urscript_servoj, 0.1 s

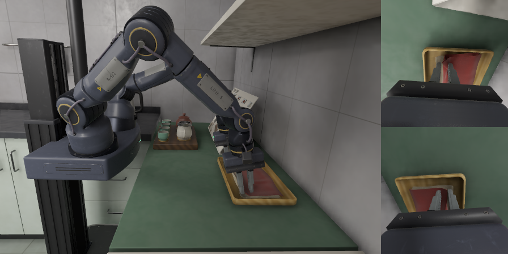R joints 18 46 12 87 -43 39 -71, 571 -288 30, 21 0 -98, -98 -1 -21, 17. L joints -15 71 26 69 -61 57 -26, 568 -79 31, 21 -1 -98, 98 2 21, 17. Torso joints 506. Base. Camera 375 -870 386, 3 96 -27, 100 -2 4
servoj([0.3201, 0.8063, 0.2125, 1.5264, -0.7582, 0.6721, -1.2402]) # right
rq_move(215) # right
servoj([-0.2668, 1.2433, 0.4576, 1.1980, -1.0607, 1.0034, -0.4454]) # left
rq_move(216) # left
set_torso([0.506])
set_base([0.000, 0.000, 0.0000])

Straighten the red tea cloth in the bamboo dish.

servoj([0.3210, 0.7886, 0.2147, 1.5423, -0.7557, 0.6740, -1.2397]) # right
servoj([-0.2699, 1.2285, 0.4597, 1.2139, -1.0575, 1.0067, -0.4379]) # left
set_base([0.000, 0.000, -0.0002])
